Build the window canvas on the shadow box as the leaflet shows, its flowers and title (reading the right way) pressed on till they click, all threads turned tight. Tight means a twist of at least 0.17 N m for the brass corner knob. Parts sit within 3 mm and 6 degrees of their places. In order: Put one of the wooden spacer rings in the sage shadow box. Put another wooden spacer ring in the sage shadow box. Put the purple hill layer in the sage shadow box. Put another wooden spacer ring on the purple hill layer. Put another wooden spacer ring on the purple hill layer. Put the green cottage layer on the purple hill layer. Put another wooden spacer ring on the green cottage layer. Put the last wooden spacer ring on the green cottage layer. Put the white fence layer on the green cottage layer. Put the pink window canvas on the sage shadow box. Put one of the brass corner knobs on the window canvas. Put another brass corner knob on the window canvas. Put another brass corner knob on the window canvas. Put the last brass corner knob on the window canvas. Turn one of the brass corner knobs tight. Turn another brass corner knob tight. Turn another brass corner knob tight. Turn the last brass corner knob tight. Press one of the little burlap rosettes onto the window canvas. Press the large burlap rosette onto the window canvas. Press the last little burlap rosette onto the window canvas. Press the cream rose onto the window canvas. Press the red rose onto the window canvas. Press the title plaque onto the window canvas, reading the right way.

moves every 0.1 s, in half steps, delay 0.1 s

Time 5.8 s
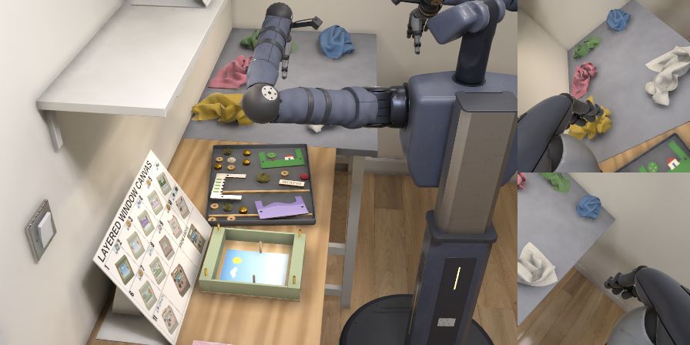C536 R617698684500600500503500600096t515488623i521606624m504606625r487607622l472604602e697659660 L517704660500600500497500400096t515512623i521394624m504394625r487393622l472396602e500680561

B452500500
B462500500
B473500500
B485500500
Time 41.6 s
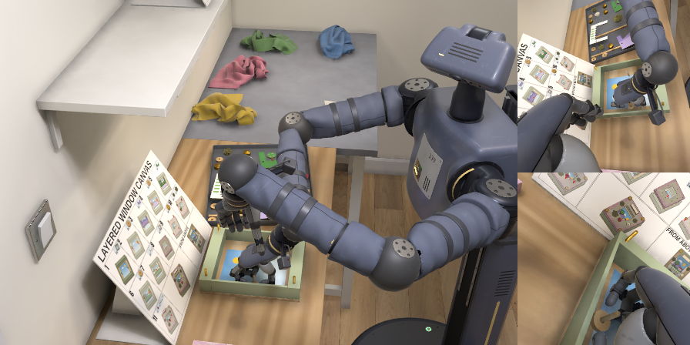C536 R494789524500600500401500515020t516523607i517572608m506544574r490541563l478540558e523719599 L495714486519597482531477408096t515512623i521394624m504394625r487393622l472396602e556688439

R500446504r500500502
R499450516500498498500l500499501e494468522
R493464536e495472540
R489480563500496496500e497476562
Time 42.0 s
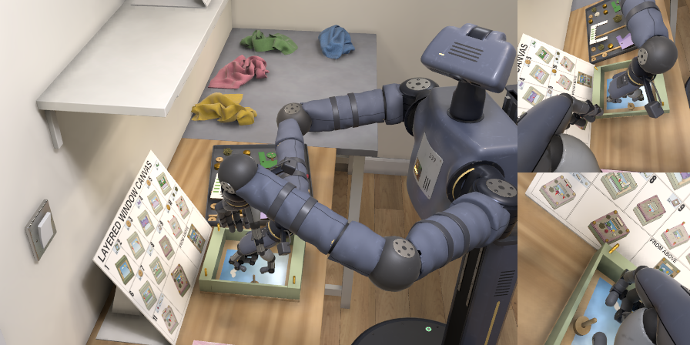C536 R494779527500600500401500514020t516523607i517572608m506544574r490541565l478540559e522714602 L495714486519597482531477408096t515512623i521394624m504394625r487393622l472396602e556688439

R484492587500494494500
R480494607501494492500
R479496617499492492500
R479494621499492492500e531482619
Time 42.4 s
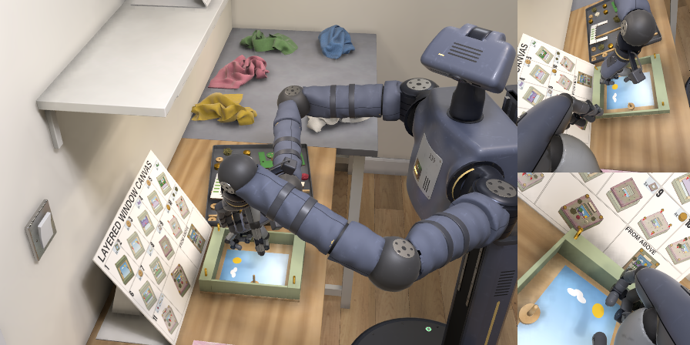C536 R490776546504600500401504510020t516523607i517572608m506544574r490541565l478539559e523710619 L495714486519597482531477408096t515512623i521394624m504394625r487393622l472396602e556688439

R479496623501492492500e540480613
R477496621501492492500e546480606
R477496619500492494500e551484596
R480496609500494494500
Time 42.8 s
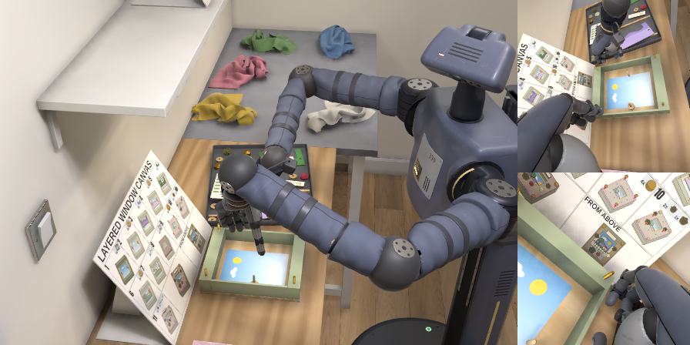C536 R486776572510600500401510504020t516523607i517572608m506544574r490541565l478539559e531707643 L495714486519597482531477408096t515512623i521394624m504394625r487393622l472396602e556688439

R483498593500496494500
R489514563500496496500
R493532538
R497546516500498498500
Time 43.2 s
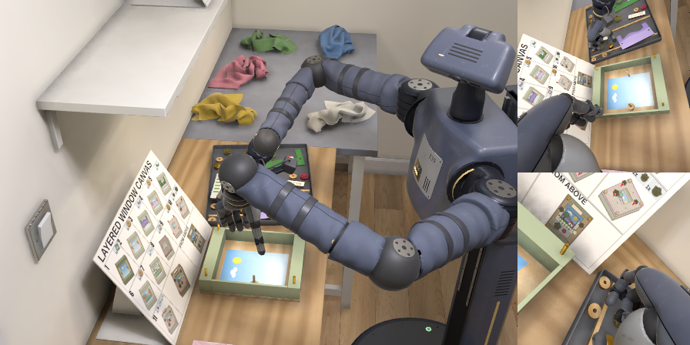C536 R483777589513599500401513500020t516523607i517572608m506544574r490541565l478539559e540706657 L495714486519597482531477408096t515512623i521394624m504394625r487393622l472396602e556688439

R498546506
R500530500
hold
hold
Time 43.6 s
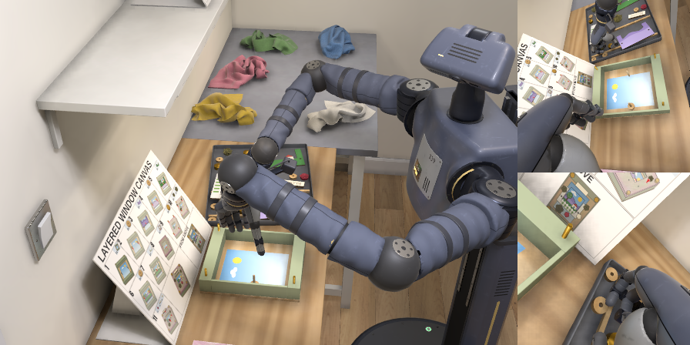C536 R483785590514599500401514500020t516523607i517572608m506544574r490541565l478539559e541709657 L494714486519597482531477408096t515512623i521394624m504394625r487393622l472396602e556688439

hold
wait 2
R500500498
hold
hold
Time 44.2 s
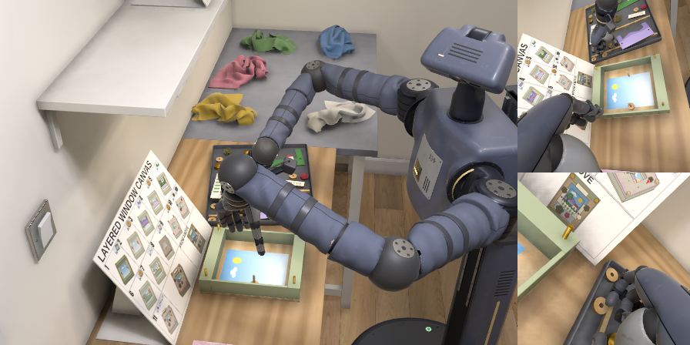C536 R483785590514599500401514500020t516523607i517572608m506544574r490541565l478539559e541709657 L495714486519597482531477408096t515512623i521394624m504394625r487393622l472396602e556688439

hold
R500512502e498498498
R502524502
R502524500
R500518500
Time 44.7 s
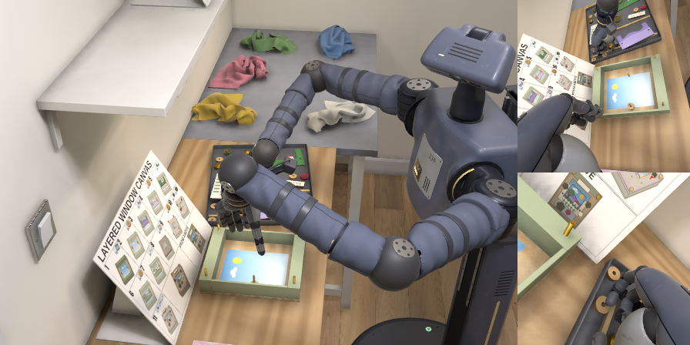C536 R483787590514599500401514500020t516523607i517572608m506544574r490541565l478539559e540710657 L495714486519597482531477408096t515512623i521394624m504394625r487393622l472396602e556688439

R500510500
R504504500
R514504499i499500501
R522504500
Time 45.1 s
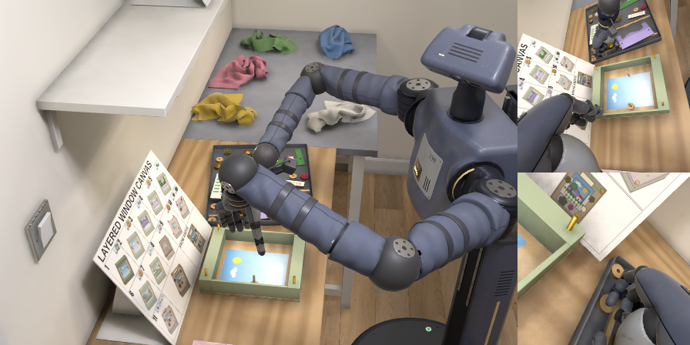C536 R483789590513599500401513500020t516523607i517571607m506544574r490541565l478539559e540711656 L495714486519597482531477408096t515512623i521394624m504394625r487393622l472396602e556688439

R520504499
R510502501
R504496502
R502486502
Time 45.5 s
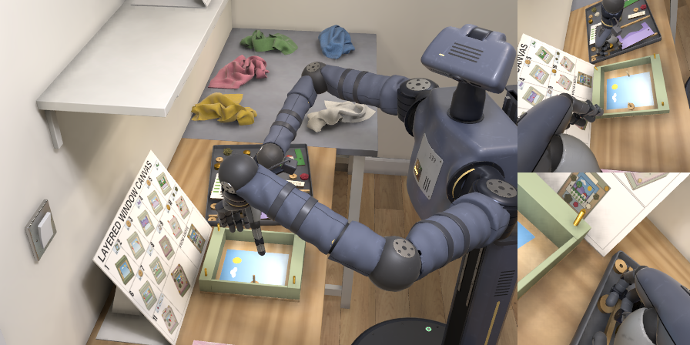C536 R486789590513599500401513500020t516523607i517571607m506544574r490541565l478539559e541711657 L495714486519597482531477408096t515512623i521394624m504394625r487393622l472396602e556688439

R500472500
R500464500
R500476500
R500490500
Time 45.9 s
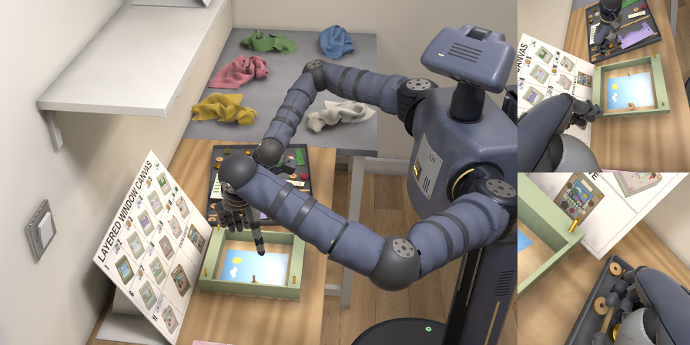C536 R486784590514599500401514500020t516523607i517571608m506544574r490541565l478539559e542709658 L495714486519597482531477408096t515512623i521394624m504394625r487393622l472396602e556688439

hold
hold
R498496500502500502500
R492494499506500506500
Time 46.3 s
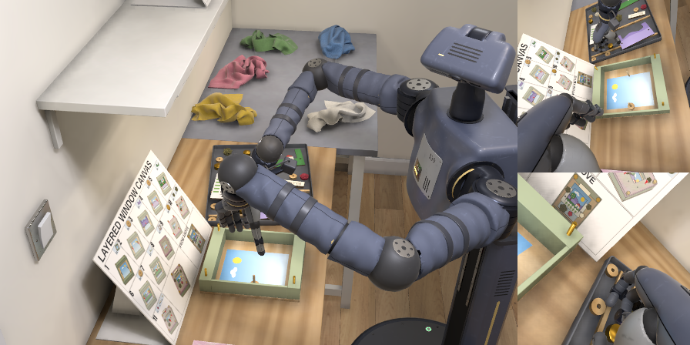C536 R486783590514599500401514500020t516523607i517571608m506544574r490541565l478539559e542709659 L495714486519597482531477408096t515512623i521394624m504394625r487393622l472396602e556688439

R484506499511500513500
R478520498517500515500
R478524498517500515500e478508470
R482518499513498513500
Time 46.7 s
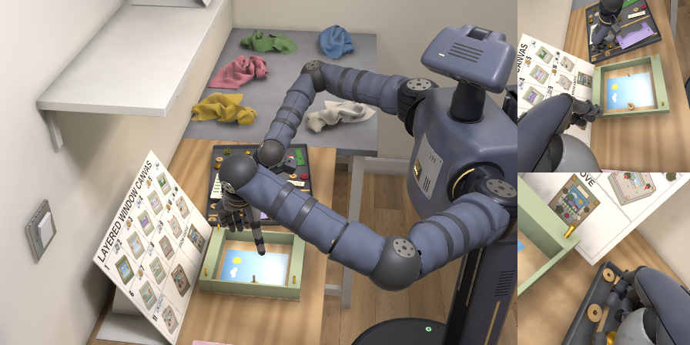C536 R483785590506600508400506500020t516523607i517571608m506544574r490541565l478539559e539710656 L495714486519597482531477408096t515512623i521394624m504394625r487393622l472396602e556688439

R490510497507498509500
R498504500
hold
hold
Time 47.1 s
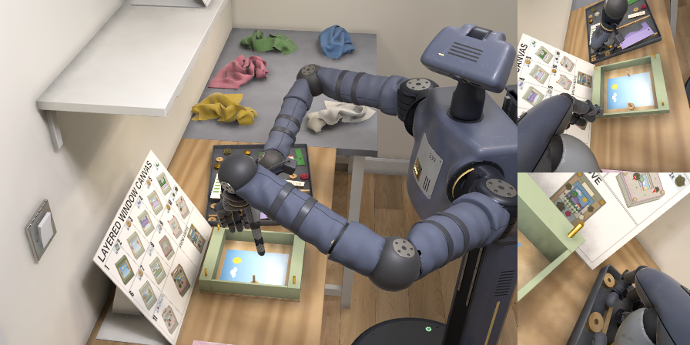C536 R480787590500599514400500500020t516523607i517571608m506544574r490541565l478539559e537711653 L495714486519597482531477408096t515512623i521394624m504394625r487393622l472396602e556688439

R502504500
R502512500
R502516500
R502518500
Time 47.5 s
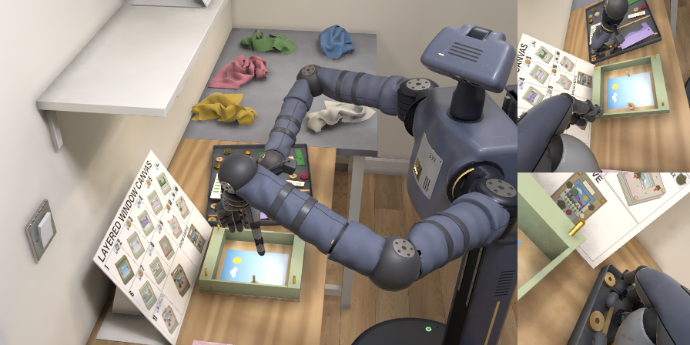C536 R480788590500599514400500500020t516523607i517571608m506544574r490541565l478539559e537711653 L495714486519597482531477408096t515512623i521394624m504394625r487393622l472396602e556688439

R500514500
R500510500
hold
hold
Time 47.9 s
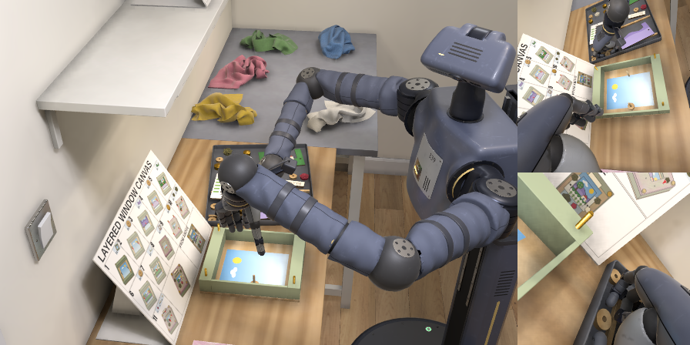C536 R480791590500599514400500500020t516523607i517571608m506544574r490541565l478539559e537713652 L495714486519597482531477408096t515512623i521394624m504394625r487393622l472396602e556688439

hold
Rt501505500i501495500
hold
Ri501495500
Ri500495500
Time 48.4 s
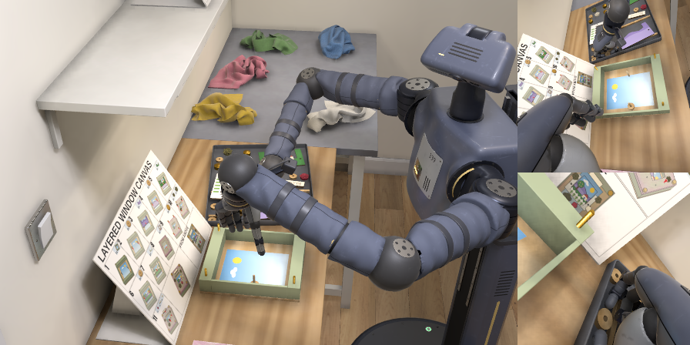C536 R480791590500599514400500500014t517526607i517567608m506544574r490541565l478539559e537713652 L495714486519597482531477408096t515512623i521394624m504394625r487393622l472396602e556688439

Rt500501500i500495500
Rt500502500i500495500
Rt500499499i500499499
Rt500502498i500498498m500500498r500500498l501500499
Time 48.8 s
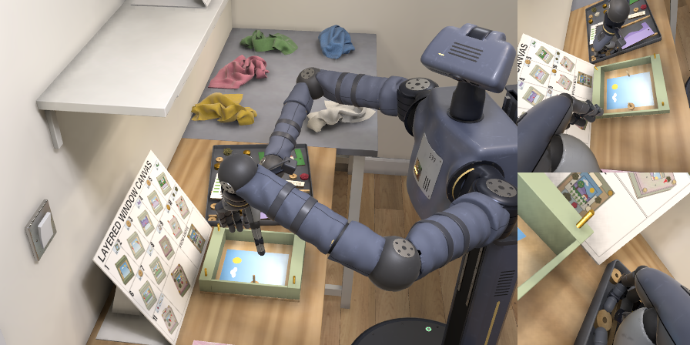C536 R480791590500599514400500500010t517528607i518563609m506544574r490541565l478539559e537713652 L495714486519597482531477408096t515512623i521394624m504394625r487393622l472396602e556688439

Rm500500497r500500497l501500497
Rt500503499i500497499m500500497
Rm500500497r500500497l500500498
R500500500m500500497r500500497l500500498
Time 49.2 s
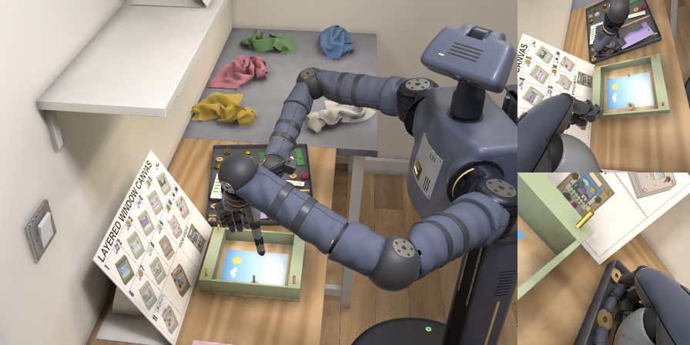C536 R480791590500599514400500500010t517529606i518563607m506544571r490541563l479539557e537713652 L495714486519597482531477408096t515512623i521394624m504394625r487393622l472396602e556688439

Ri501496499m500500497
R500494500m500500497r500501498l500501498
R500484500
R500466500
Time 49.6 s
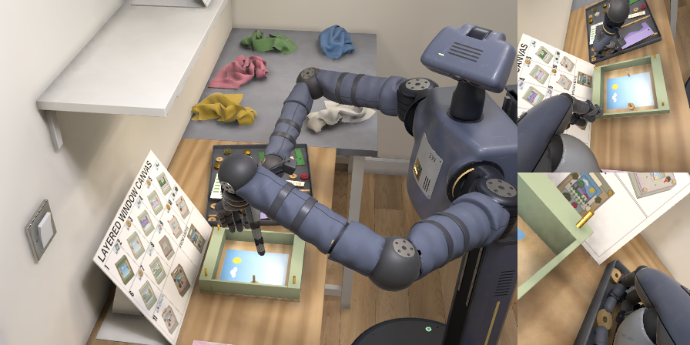C536 R480791590500599514400500500009t517529606i518562608m506544567r490541560l479540555e537713652 L495714486519597482531477408096t515512623i521394624m504394625r487393622l472396602e556688439

R500450500
R505442490500498500500e501468508
R514446477500494500500e498470502
R523460456500486500500e491482489
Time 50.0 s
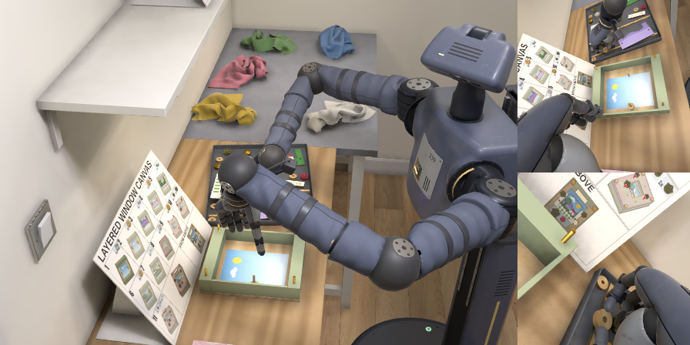C536 R481782590500599514400500499009t517529606i518562608m506544566r490541559l478540554e538708654 L495714486519597482531477408096t515512623i521394624m504394625r487393622l472396602e556688439

R533480432500480500500e482494475
R543494413500474500500e475498464
R549498401500470500500
R551500404500470498500
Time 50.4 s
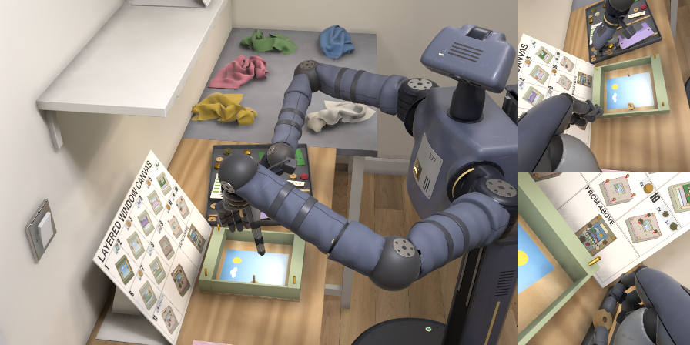C536 R487776577497599514401499486009t517529606i518562608m506544566r490541559l478540554e534706649 L495714486519597482531477408096t515512623i521394624m504394625r487393622l472396602e556688439

R547500411500472498500
R535504430500478500500e479506456
R523512454500486500500e485504465
R512514475498492500500
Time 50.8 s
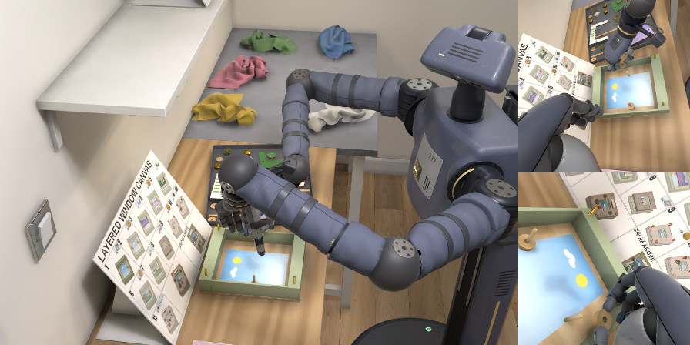C536 R496777558495599514406500466009t517529606i518562608m506544566r490541559l478540554e529708638 L495714486519597482531477408096t515512623i521394624m504394625r487393622l472396602e556688439

hold
R502502500
hold
Rt501502499
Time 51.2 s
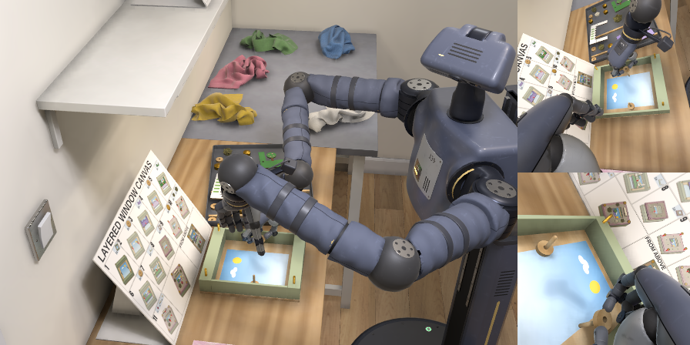C536 R498778555495599513407500463009t517529606i518562608m506544566r490541559l478540554e528708636 L495714486519597482531477408096t515512623i521394624m504394625r487393622l472396602e556688439

hold
hold
R498504502
R498508504
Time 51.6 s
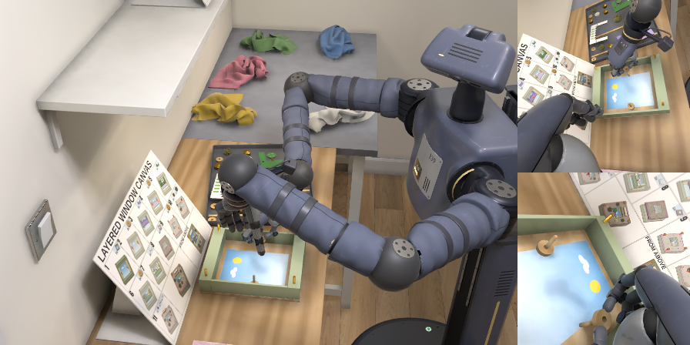C536 R498778555495599512407500463009t518529607i518562608m506544566r490541559l478540554e528708636 L495714486519597482531477408096t515512623i521394624m504394625r487393622l472396602e556688439

R498508502
R498508500
R500508500
R502508500
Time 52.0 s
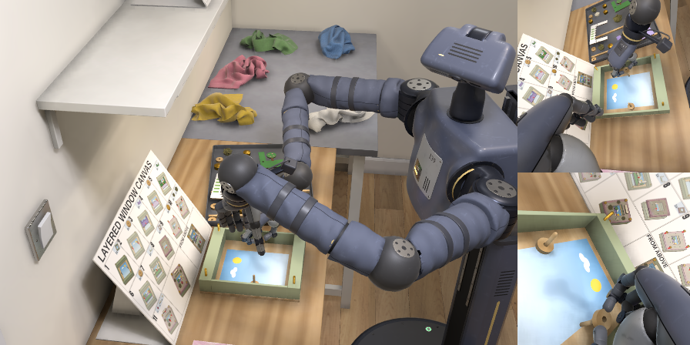C536 R497780555495599513407500463009t518529607i518562608m506544566r490541559l478540554e528709636 L495714486519597482531477408096t515512623i521394624m504394625r487393622l472396602e556688439

R500506500
hold
hold
hold
